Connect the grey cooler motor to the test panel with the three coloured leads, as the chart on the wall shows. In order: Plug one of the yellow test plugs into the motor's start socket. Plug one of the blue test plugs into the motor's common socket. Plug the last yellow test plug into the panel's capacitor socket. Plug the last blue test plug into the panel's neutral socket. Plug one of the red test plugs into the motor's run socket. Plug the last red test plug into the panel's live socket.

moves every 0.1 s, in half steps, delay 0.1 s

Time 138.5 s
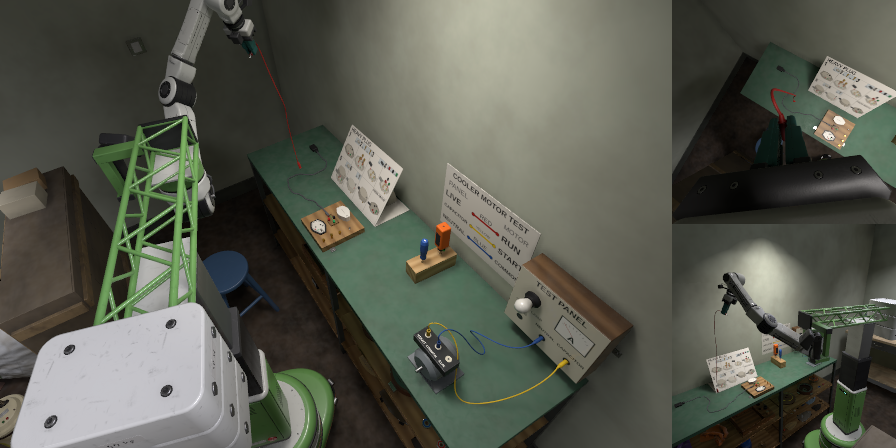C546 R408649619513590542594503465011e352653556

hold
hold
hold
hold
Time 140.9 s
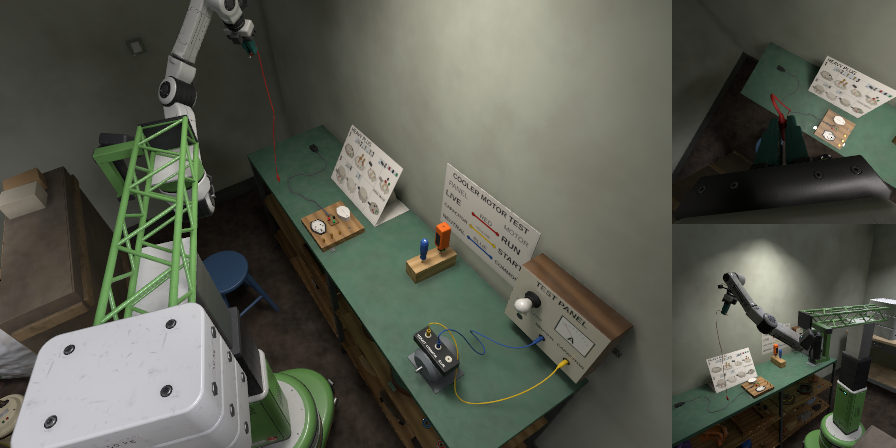C546 R408649618513590542594503465011e352653556

hold
hold
hold
hold
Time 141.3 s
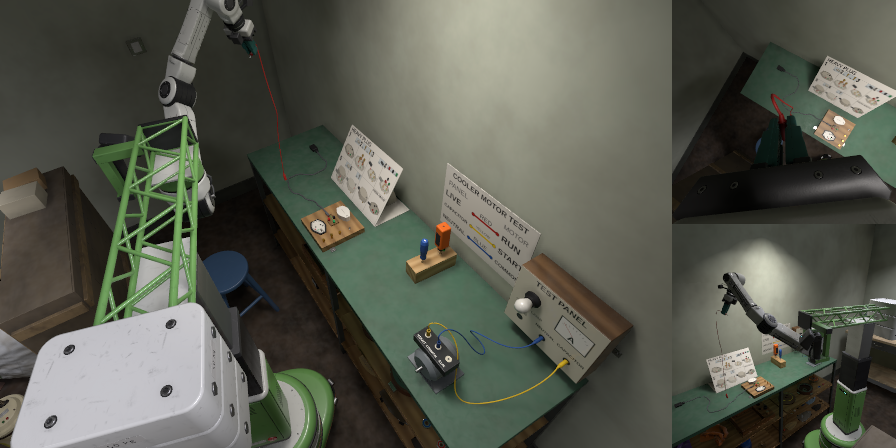C546 R408649618513590542594503465011e352653556

hold
hold
hold
hold
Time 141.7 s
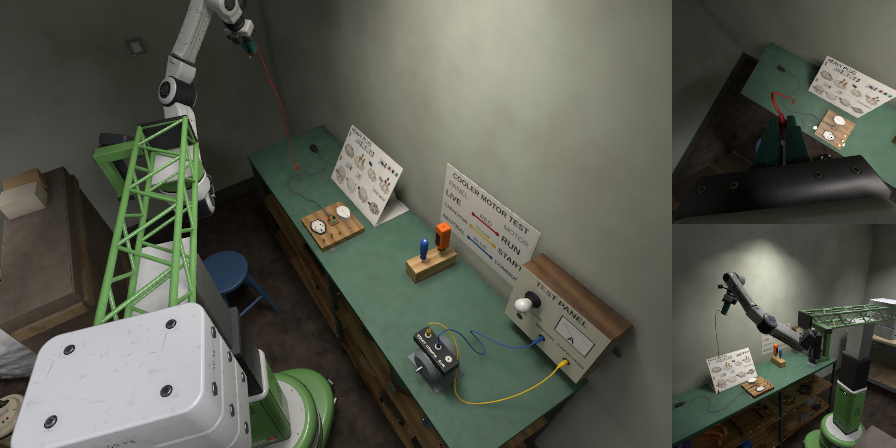C546 R408649618513590542594503465011e352653556

hold
hold
hold
hold
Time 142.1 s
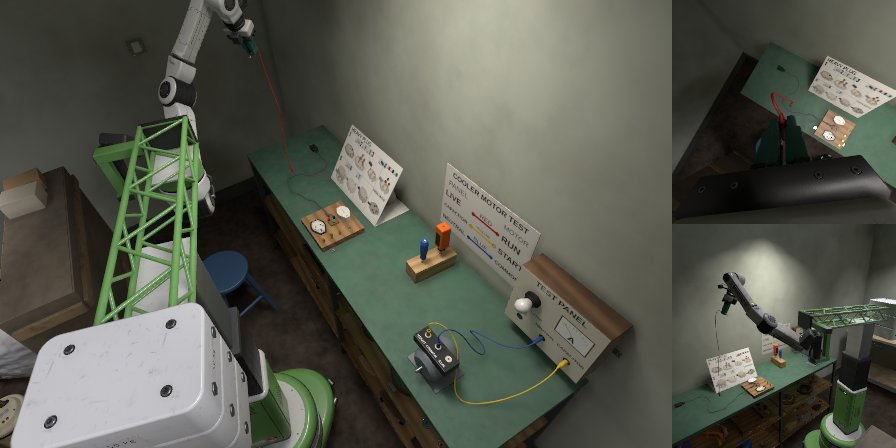C546 R408649618513590542594503465011e352653556

hold
hold
hold
hold
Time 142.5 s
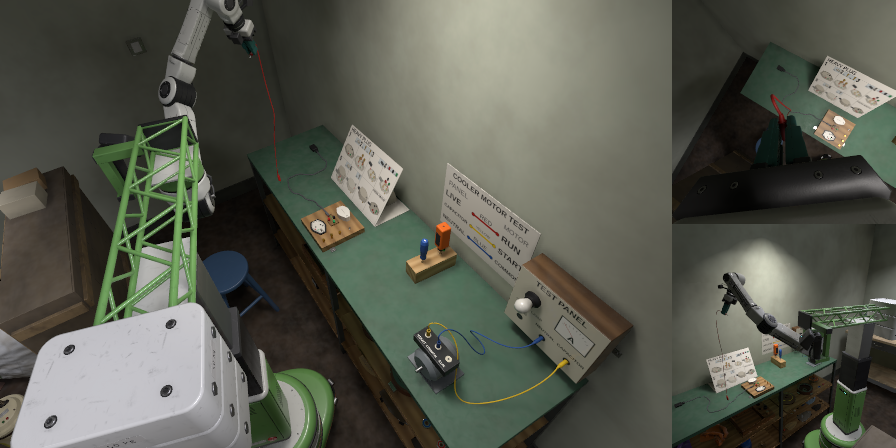C546 R408649618513590542594503465011e352653556

hold
hold
hold
hold
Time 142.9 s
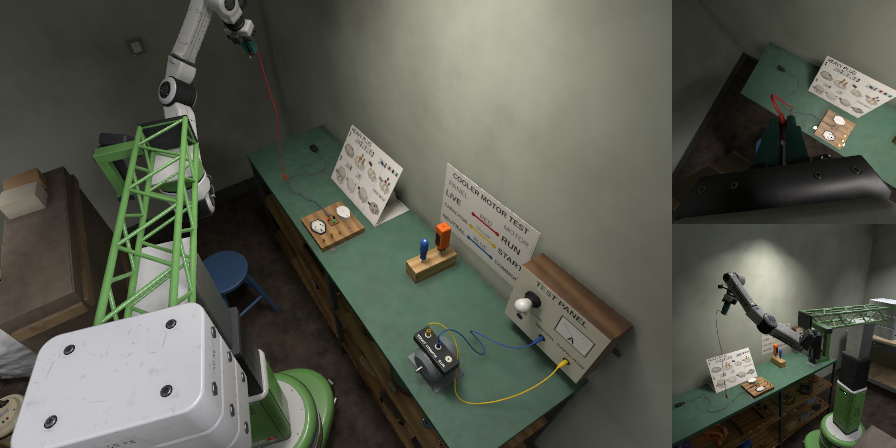C546 R408649618513590542594503465011e352653556

hold
B496499500
B490497500
B482495500
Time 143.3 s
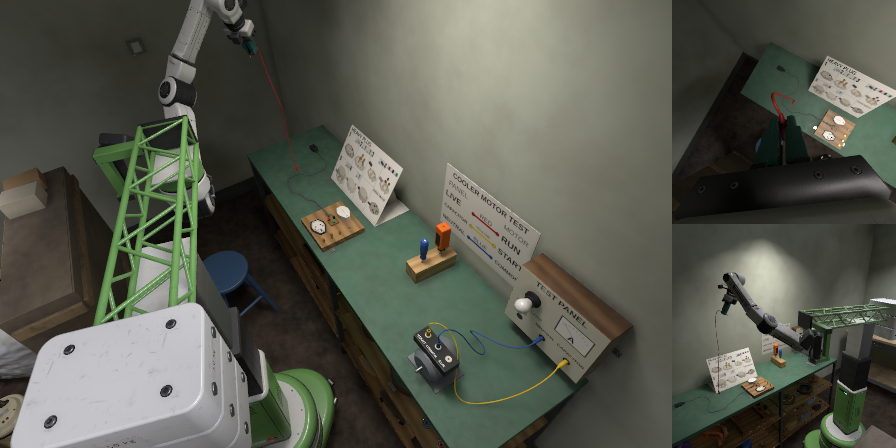C546 R408650618513590542594503465011e352653556

B474493500
B467491500
B461489499
B454488499
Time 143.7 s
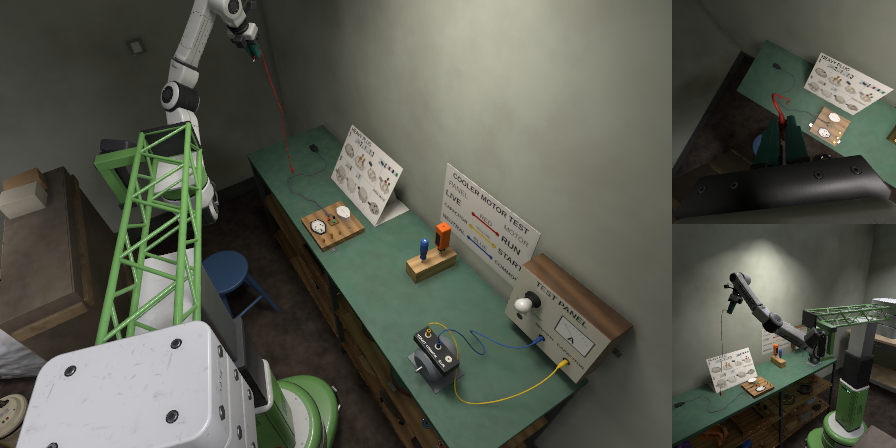C546 R414650608513590542594503465011e358653546

B448486500
B444484500
B440484499
B436483499
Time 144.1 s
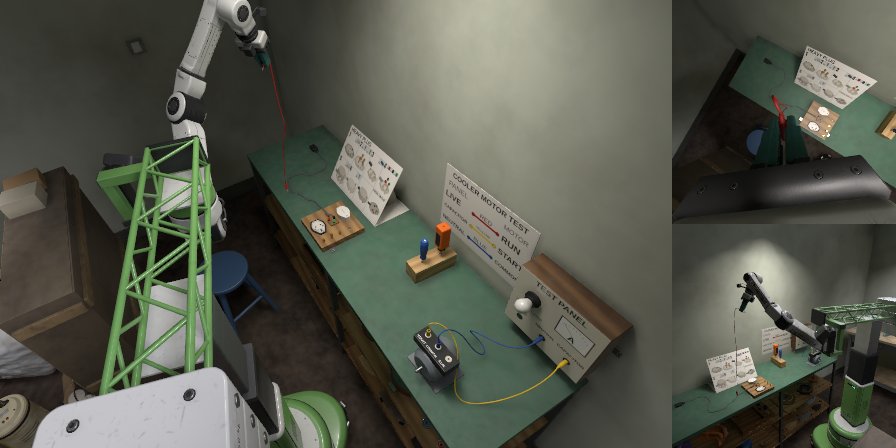C546 R425649588513590542594503465011e369653526

B433482499
B432481499
B432481499
B432482499
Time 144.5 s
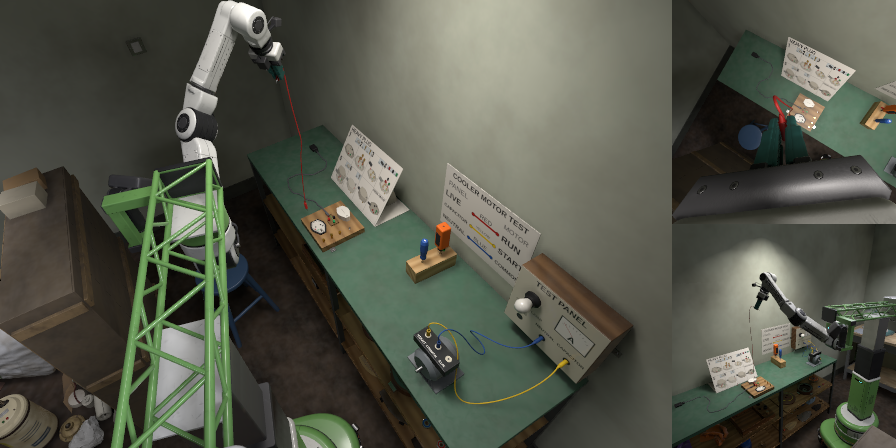C546 R440649561513590542594503465011e384653500

B433482499
B435482499
B438483499
B443485499
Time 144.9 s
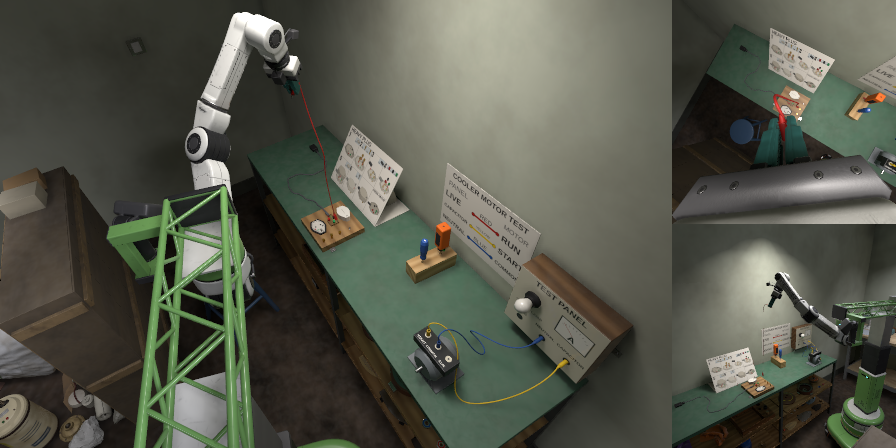C546 R455649534513590542593503465011e398653473

B447486499
B452487499
B458489500
B465490500
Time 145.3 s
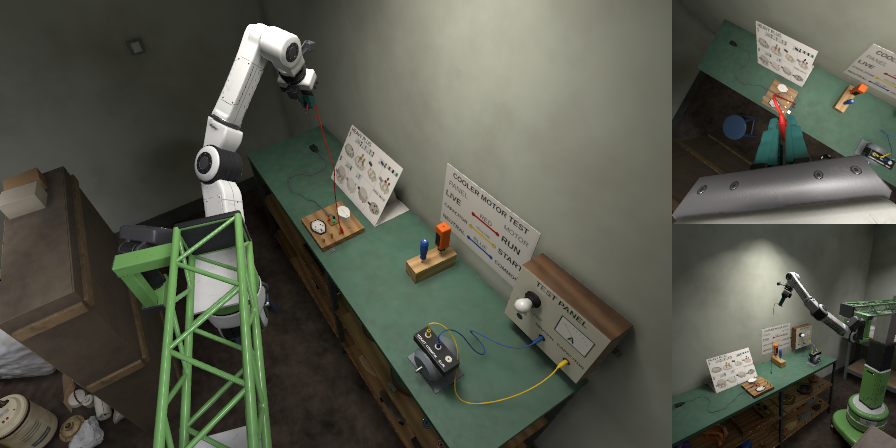C546 R467649513513590542593503464011e410653452

B472492500
B480495500
B487497499
hold
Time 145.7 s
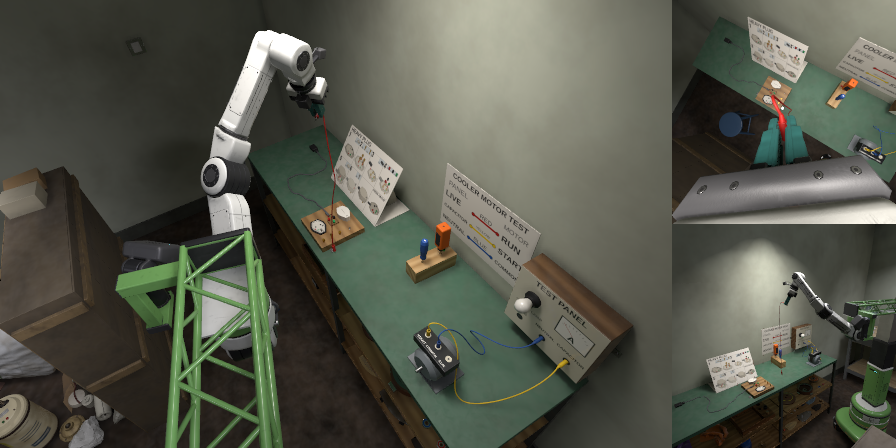C546 R473649501513590542593503464011e416653440

hold
hold
hold
hold
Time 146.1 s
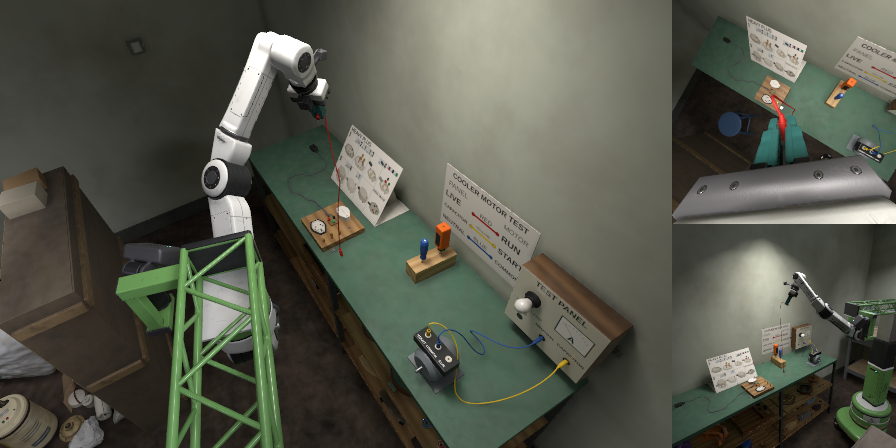C546 R474650500514590542593503464011e417653439

hold
hold
hold
hold
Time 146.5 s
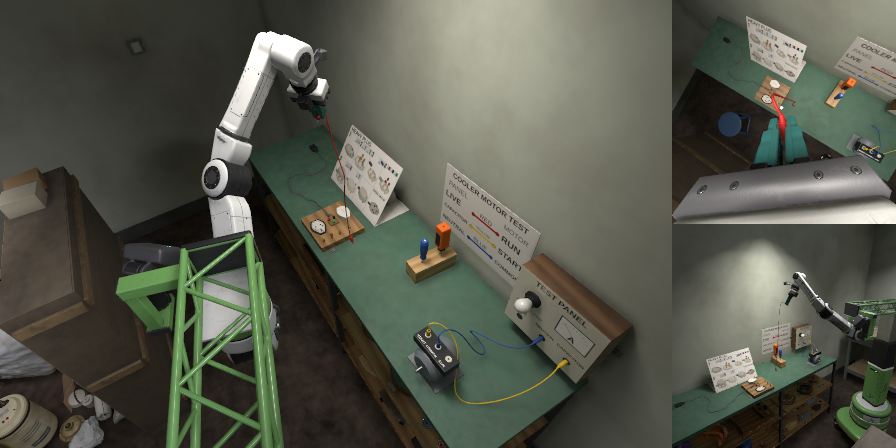C546 R474649500514590542593503464011e417653439

hold
hold
hold
R514514489501502498500
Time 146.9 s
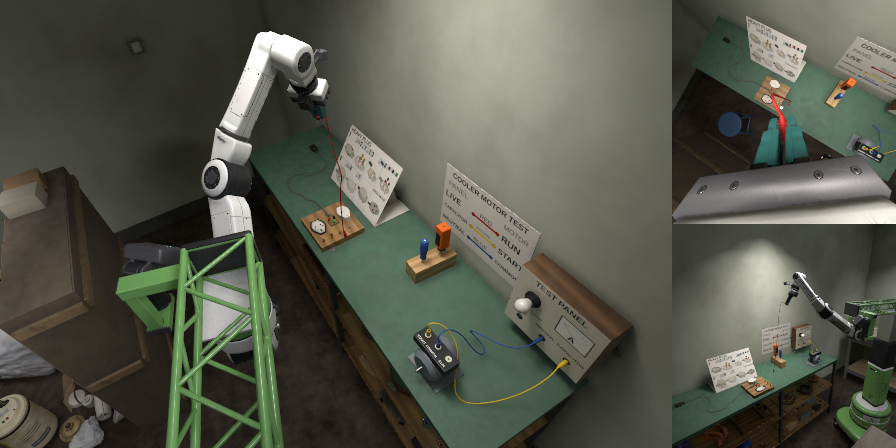C546 R474649500514590542593503464011e417653439

R527532479501504496500
R541552468504504495500
R551564461504506493500
R560572453505510491500
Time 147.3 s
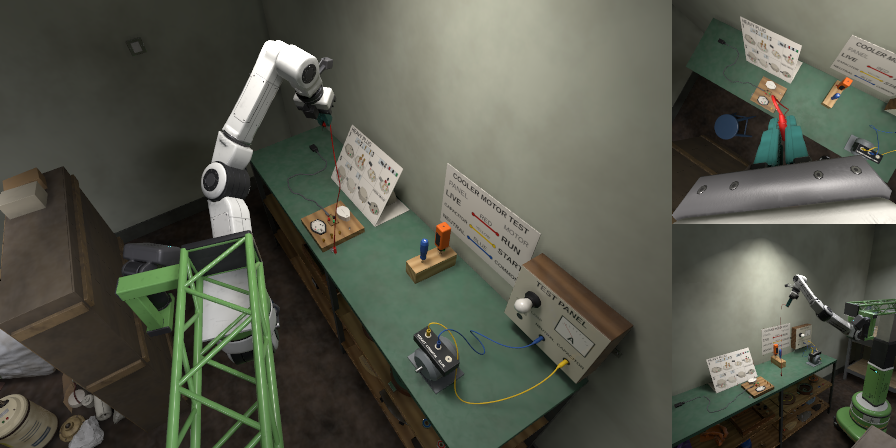C546 R479656496516589543593501462011e414658441

R565576450505512489500
R565578448506512487500e487558523
R566578446506512487500
R564576446508512486500
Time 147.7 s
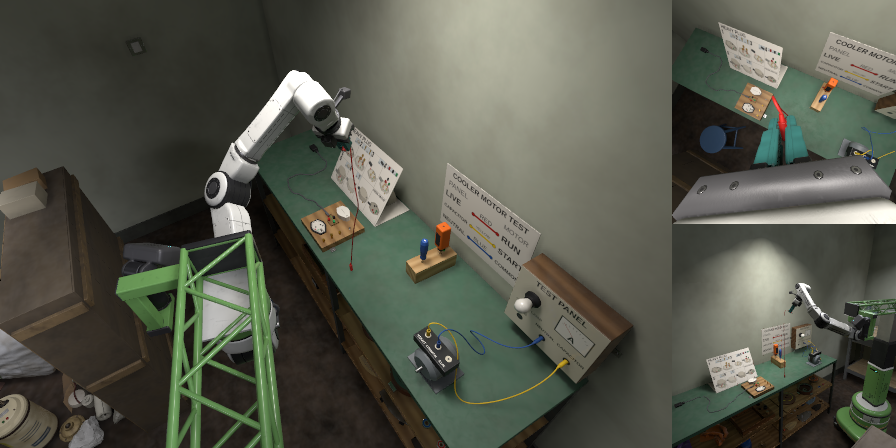C546 R492671486526585546590497456011e411670447

R564578446508514486500
R562576445510514486500
R562576443511514484500
R562576443511514484500
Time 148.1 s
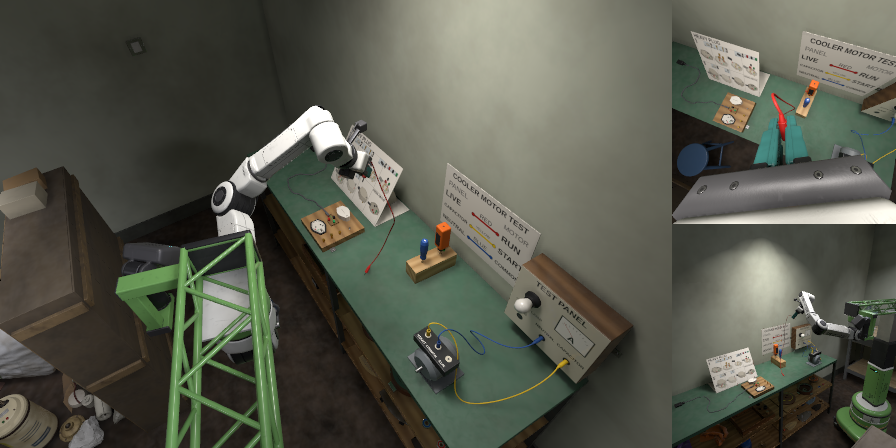C546 R507690474540578549584491446011e412686452

R562576443513514485500
R563574441513514483500e516552509
R561574441515514484500
R559574440515516484500
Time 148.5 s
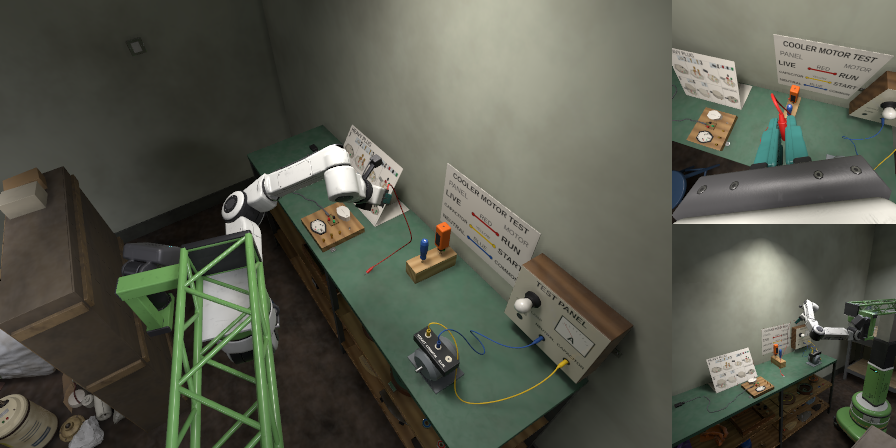C546 R520706462553567551577487437011e415697454

R557574440515514484500
R556574437515512484500
R556572435517512484500
R554572435517512484500
